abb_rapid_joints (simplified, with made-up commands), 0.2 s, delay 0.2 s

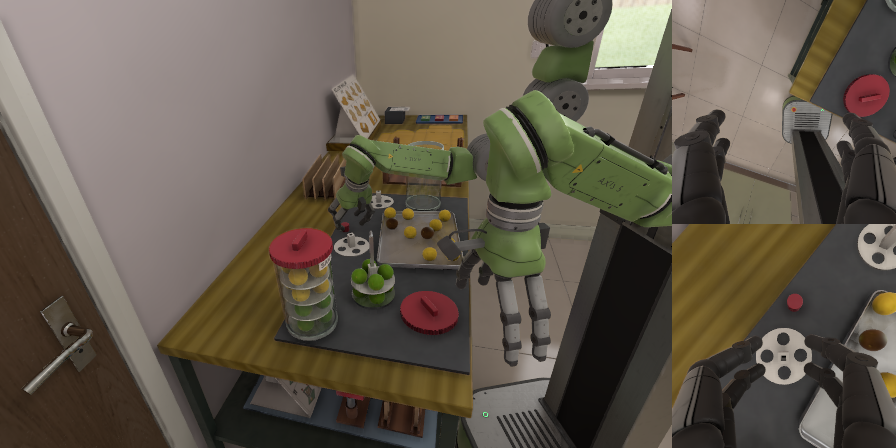R joints 8 -2 35 70 121 112 -62, 527 -354 99, 11 -40 -91, -97 -26 0, 46, tips 18 -31 147, 18 31 147, -18 32 146, -18 -31 147. L joints 4 -44 94 68 105 165 -169, 402 222 245, 0 0 -100, 0 -100 0, 126, tips 18 74 147, 18 -74 147, -18 -74 147, -18 74 147. Torso joints 840. Base. Camera 646 591 632, -7 -87 -50, -99 13 -8
T_ROB_R: MoveAbsJ [7.6,-2.3,35.2,69.8,120.6,112.4,-62.4], v10, fine, tool0;
T_ROB_R: g_MoveTo 46.4;
T_ROB_R: Set_thumb [18.4,-31.2,146.6];
T_ROB_R: Set_index [18.4,31.2,146.8];
T_ROB_R: Set_middle [-18.4,31.6,146.5];
T_ROB_R: Set_ring [-18.4,-31.0,146.6];
T_ROB_L: MoveAbsJ [4.4,-43.9,93.9,68.3,105.1,164.6,-169.3], v10, fine, tool0;
T_ROB_L: g_MoveTo 126.1;
T_ROB_L: Set_thumb [18.4,74.0,146.6];
T_ROB_L: Set_index [18.4,-74.1,146.5];
T_ROB_L: Set_middle [-18.4,-74.1,146.5];
T_ROB_L: Set_ring [-18.4,74.1,146.5];
Set_torso [840.3];
Set_base [0.0,0.0,0.0];

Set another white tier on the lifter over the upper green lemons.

T_ROB_R: MoveAbsJ [7.4,-2.2,35.0,69.6,120.7,112.1,-62.2], v20, fine, tool0;
T_ROB_R: Set_index [18.4,30.2,146.9];
T_ROB_R: Set_middle [-18.4,32.1,146.6];
T_ROB_R: Set_ring [-18.4,-30.0,146.6];
T_ROB_L: MoveAbsJ [4.4,-43.9,93.8,68.2,105.1,164.6,-169.2], v10, fine, tool0;
